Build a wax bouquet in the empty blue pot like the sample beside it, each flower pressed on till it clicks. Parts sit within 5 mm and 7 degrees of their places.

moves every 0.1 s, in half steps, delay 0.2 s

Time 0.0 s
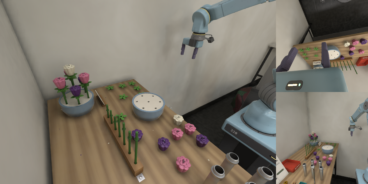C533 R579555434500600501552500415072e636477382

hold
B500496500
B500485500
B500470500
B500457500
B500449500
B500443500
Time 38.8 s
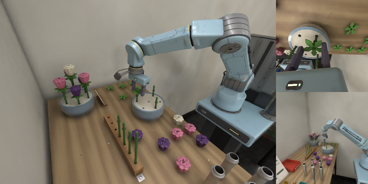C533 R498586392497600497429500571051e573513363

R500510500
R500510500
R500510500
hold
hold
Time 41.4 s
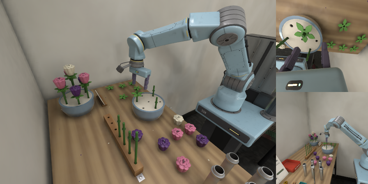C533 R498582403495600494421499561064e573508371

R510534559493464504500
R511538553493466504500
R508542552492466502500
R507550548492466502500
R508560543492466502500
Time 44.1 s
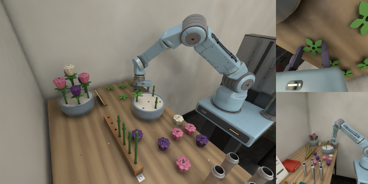C533 R505616427499598478400501509052e557515398

R500498500
R500486500
R500468498
R502440493500504500500
R507414488500508500500
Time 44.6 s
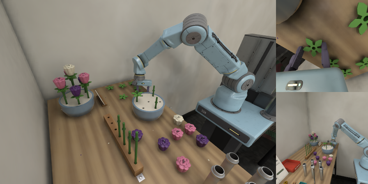C533 R505615427499598478400501509052e557514398

R515402478500510500500
R521400466500512500500e559446470
R526408455500514500500
R532416445500516500500
R540430437500514498500
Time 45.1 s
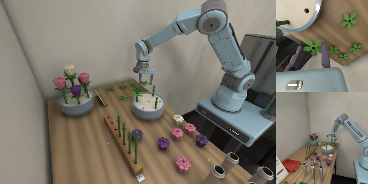C533 R508590421496598479402500518052e569502393

R541446433500512498500
R536476442500508500500
R527500457
R513516478
R504520493
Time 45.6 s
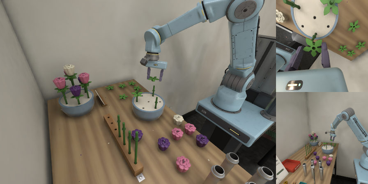C533 R518576404494598479404500528052e587490385

R502516500
R500506500
hold
hold
hold
R498502500
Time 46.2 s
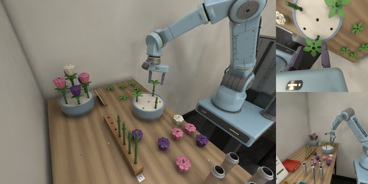C533 R519580403494598479404500528052e588491384

R498506500
R499510502
R500510502
R500510500
R500510500
R500510500
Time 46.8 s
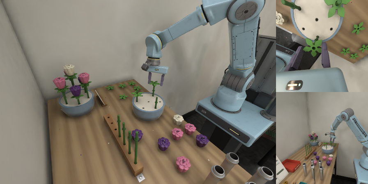C533 R519581403494598479404500528052e587491383

R500510500
R500510498
R500510500
R500510500
R500510500
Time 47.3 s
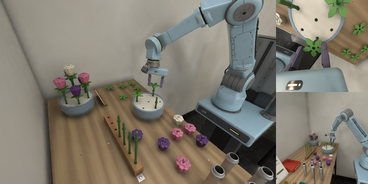C533 R519584403494598479404500528052e586492383

R500510500
R500510500
R500510500
R500510500
R500510500
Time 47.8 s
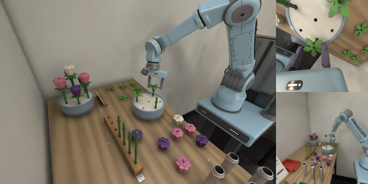C533 R519587403494598479404500528052e584493383

R500510500
R500508500
hold
hold
hold
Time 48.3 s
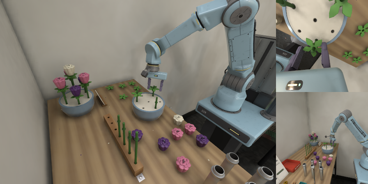C533 R519589403494598479404500528052e583494382

R500502500500502500512
hold
hold
hold
hold
hold
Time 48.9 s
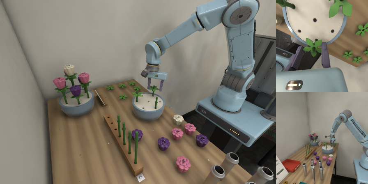C533 R519589403494598479404500529052e583494382

hold
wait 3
R494488501
R490476502
R489462505
R483454508
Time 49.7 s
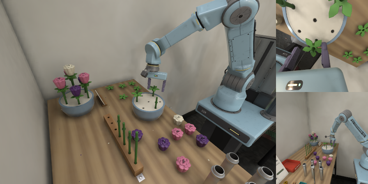C533 R518589403494598479404500529064e583494382

R459458518500502500500
R431474529500506500500
R412494535500508500500
R406510539500510500500
R406524539500510500500
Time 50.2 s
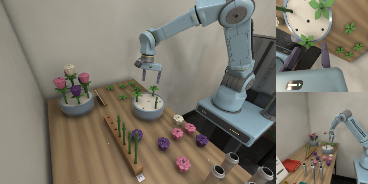C533 R509579407494598479405501531064e580495385

R408536538500510502500
R414548537499512502500
R422558533499510502500
R433574528500510502500
R449582520500510502500
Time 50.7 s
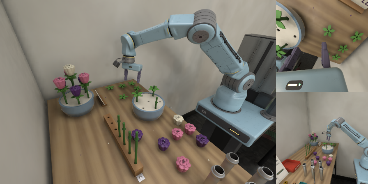C533 R485586418492598480409501541064e560513392

R470580511
R485570506e477546499
R494550501
R498532500
R500514500
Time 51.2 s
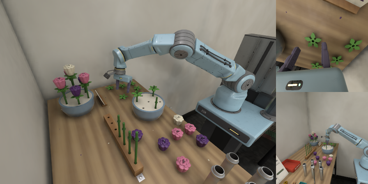C533 R473606423490598480411500546064e548530397

hold
hold
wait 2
R502508500500502500500
R502518500
R502526500
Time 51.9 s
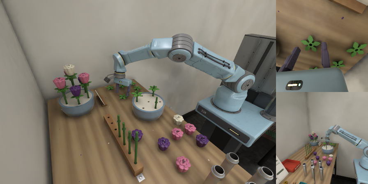C533 R473610423490598480411500546064e547533396

R500524500
R502518501
R504510499500500500485
R505504497
hold
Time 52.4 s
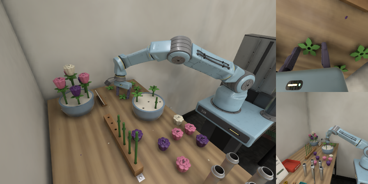C533 R473615423490598480412500547064e546535396

hold
hold
R500486500500500500495
R502468500
R505444495
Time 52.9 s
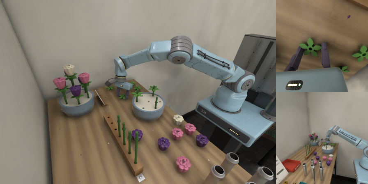C533 R474616422490598480412500547052e546535396

R510424491
R520412481
R530408472500502500500
R540414460
R547424454500504498500
